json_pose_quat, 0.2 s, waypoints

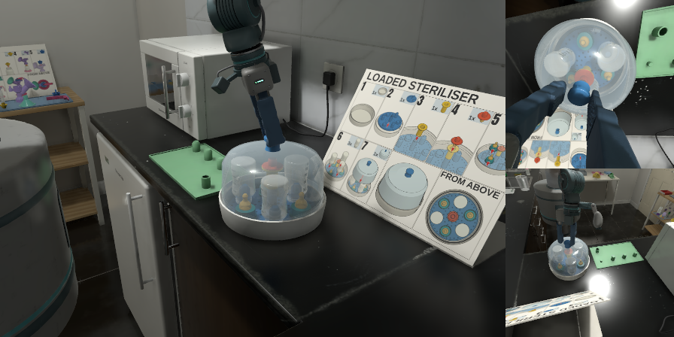R 574 -101 179, 22 -16 -96, 58 81 -1, 40. Camera -10 -641 458, 64 65 -41, 71 -70 -1
{"arm": {"position": [0.574, -0.101, 0.179], "rotation": [0.132, 0.302, 0.943, -0.045], "gripper": 0.040}}

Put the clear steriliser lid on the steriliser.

{"arm": {"gripper": 0.045}}
